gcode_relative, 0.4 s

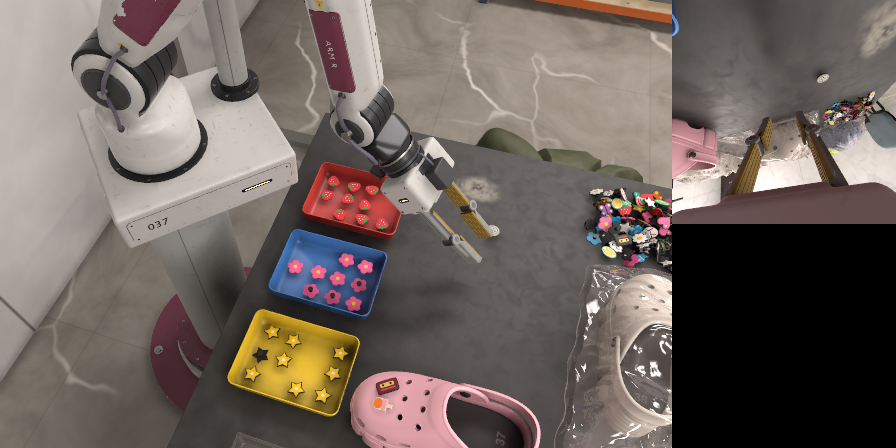R 413 383 87, 57 44 -70, -57 82 5, 41. Camera 752 -25 829, -52 25 -82, 45 89 -1

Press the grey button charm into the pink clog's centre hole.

G91 G1 X-26.4 Y55.0 Z-28.2 A-3.9 B0.8 C10.7 S40.9
